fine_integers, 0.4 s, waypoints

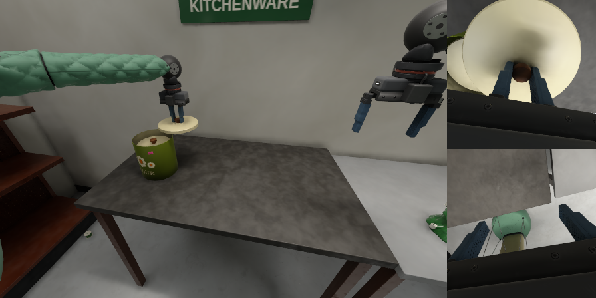R 621 -281 342, 0 0 -100, 0 -100 0, 110. L 792 382 243, 0 -1 -100, 0 -100 1, 27. Base. Camera 149 21 520, 83 20 -52, 23 -97 0
62146,-28115,34151,31407,-2,-39,11000,79208,38182,24314,31360,0,67,2676,0,0,0

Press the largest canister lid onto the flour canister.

62146,-28115,34151,31384,-4,-34,11000,73845,45648,24314,31389,22,-16,0,38,-39,-1
